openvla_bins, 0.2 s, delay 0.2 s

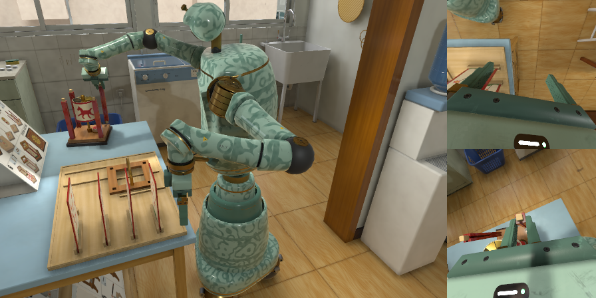R -615 -312 1526, -12 42 90, 99 -6 16, 19. L -110 156 838, -2 87 49, 13 49 -86, 110. Base. Camera 717, 2 -88 -48

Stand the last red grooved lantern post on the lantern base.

127 130 125 128 128 128 0 128 128 128 128 128 128 255 128 128 128
